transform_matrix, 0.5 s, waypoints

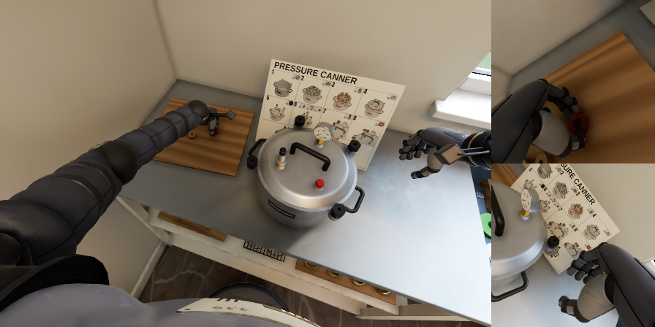R 482 -300 277, 0 0 -100, 96 27 0, 34, tips 16 22 124, 21 71 125, 4 72 125, -13 72 121, -28 74 109. L 702 262 24, 0 0 -100, -99 -15 0, 29, tips 15 -23 124, 24 -67 125, 6 -67 125, -10 -40 65, -21 -39 59. Base. Head 12 57. Camera 118 14 729, 54 11 -84, 20 -98 0
right matrix: -0.267 0.964 0.000 0.482 0.964 0.267 -0.002 -0.300 -0.002 0.000 -1.000 0.277; gripper: 0.034; thumb: 0.016 0.022 0.124; index: 0.021 0.071 0.125; middle: 0.004 0.072 0.125; ring: -0.013 0.072 0.121; little: -0.028 0.074 0.109
left matrix: 0.150 -0.989 -0.004 0.702 -0.989 -0.150 -0.002 0.262 0.001 0.004 -1.000 0.024; gripper: 0.029; thumb: 0.015 -0.023 0.124; index: 0.024 -0.067 0.125; middle: 0.006 -0.067 0.125; ring: -0.010 -0.040 0.065; little: -0.021 -0.039 0.059
base: 0.000 0.000 0.000
head: 0.201 0.991

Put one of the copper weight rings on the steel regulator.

right thumb: 0.015 0.022 0.124; index: 0.022 0.072 0.125
left matrix: 0.113 -0.994 0.002 0.683 -0.994 -0.113 0.001 0.246 0.000 -0.002 -1.000 0.055; gripper: 0.014; thumb: 0.017 -0.042 0.119; index: 0.023 -0.059 0.123; middle: 0.006 -0.060 0.122; ring: -0.010 -0.040 0.060; little: -0.020 -0.040 0.054
